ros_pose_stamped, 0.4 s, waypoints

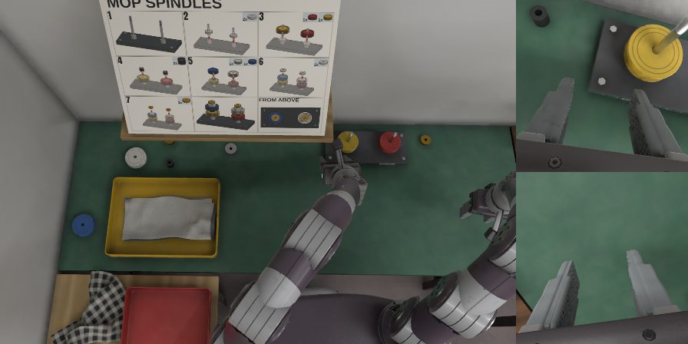R 318 -419 132, -1 0 -100, 26 96 0, 49. L 510 -93 64, 61 -2 -80, -3 -100 0, 55. Base. Camera 79 144 1287, 32 -2 -95, -8 -100 -1
right_pose: {position: {x: 0.3183, y: -0.4193, z: 0.1315}, orientation: {x: -0.133, y: -0.991, z: -0.001, w: 0.004}}
right_gripper: {position: 0.0493}
left_pose: {position: {x: 0.5105, y: -0.0932, z: 0.0642}, orientation: {x: 0.947, y: -0.012, z: 0.320, w: 0.004}}
left_gripper: {position: 0.0551}
base: {forward: 0.0000, left: 0.0000, turn_left: 0.000}

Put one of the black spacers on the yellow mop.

right_pose: {position: {x: 0.3183, y: -0.4195, z: 0.1314}, orientation: {x: -0.133, y: -0.991, z: -0.001, w: 0.004}}
left_pose: {position: {x: 0.5313, y: -0.0294, z: 0.0464}, orientation: {x: 0.947, y: -0.022, z: 0.320, w: 0.005}}
left_gripper: {position: 0.0441}
base: {forward: 0.0000, left: -0.0001, turn_left: 0.000}
